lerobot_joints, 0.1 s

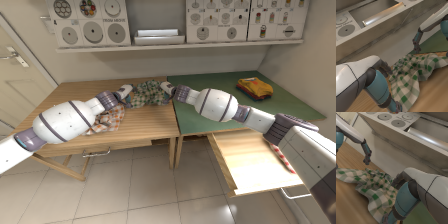R joints 87 40 -68 99 15 -43 57, 885 -76 826, 45 15 -88, 84 27 47, 92, tips 21 2 152, 30 114 155, 6 114 155. L joints 87 46 -68 100 18 -38 56, 886 138 828, 45 -15 -88, -83 28 -48, 94, tips 21 0 152, 30 -114 155, 6 -114 155. Torso joints 372. Base. Head -9 46. Camera 232 -12 1323, 69 -10 -71, -15 -99 0
{"right_j1.pos": 87.0, "right_j2.pos": 40.5, "right_j3.pos": -68.1, "right_j4.pos": 99.5, "right_j5.pos": 14.9, "right_j6.pos": -43.4, "right_j7.pos": 57.4, "right_grip.pos": 78, "right_thumb_x.pos": 21.1, "right_thumb_y.pos": 1.6, "right_thumb_z.pos": 152.0, "right_index_x.pos": 29.7, "right_index_y.pos": 114.4, "right_index_z.pos": 154.7, "right_middle_x.pos": 5.8, "right_middle_y.pos": 114.2, "right_middle_z.pos": 154.8, "left_j1.pos": 87.2, "left_j2.pos": 46.4, "left_j3.pos": -68.3, "left_j4.pos": 99.8, "left_j5.pos": 18.1, "left_j6.pos": -38.2, "left_j7.pos": 55.6, "left_grip.pos": 79, "left_thumb_x.pos": 21.4, "left_thumb_y.pos": 0.1, "left_thumb_z.pos": 152.5, "left_index_x.pos": 30.1, "left_index_y.pos": -114.2, "left_index_z.pos": 154.7, "left_middle_x.pos": 5.6, "left_middle_y.pos": -114.2, "left_middle_z.pos": 154.7, "t1.pos": 371.5, "forward.pos": 0.0, "left.pos": 0.0, "turn_left.pos": 0.0, "pan.pos": -8.6, "tilt.pos": 45.8}

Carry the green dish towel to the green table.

{"right_j1.pos": 85.5, "right_j2.pos": 40.8, "right_j3.pos": -67.5, "right_j4.pos": 100.5, "right_j5.pos": 12.8, "right_j6.pos": -43.3, "right_j7.pos": 58.4, "right_grip.pos": 90, "right_thumb_x.pos": 22.3, "right_thumb_y.pos": -12.7, "right_thumb_z.pos": 149.2, "right_index_x.pos": 29.5, "right_index_y.pos": 114.2, "right_index_z.pos": 154.7, "right_middle_x.pos": 5.8, "right_middle_y.pos": 114.2, "right_middle_z.pos": 154.8, "left_j1.pos": 85.4, "left_j2.pos": 46.6, "left_j3.pos": -67.4, "left_j4.pos": 100.5, "left_j5.pos": 15.6, "left_j6.pos": -37.7, "left_j7.pos": 56.9, "left_grip.pos": 91, "left_thumb_x.pos": 23.3, "left_thumb_y.pos": 13.2, "left_thumb_z.pos": 148.9, "left_index_x.pos": 30.0, "left_index_y.pos": -114.2, "left_index_z.pos": 154.7, "left_middle_x.pos": 5.6, "left_middle_y.pos": -114.2, "left_middle_z.pos": 154.7, "t1.pos": 370.9, "forward.pos": 0.1, "left.pos": 0.0, "turn_left.pos": 0.0, "pan.pos": -8.7, "tilt.pos": 45.8}
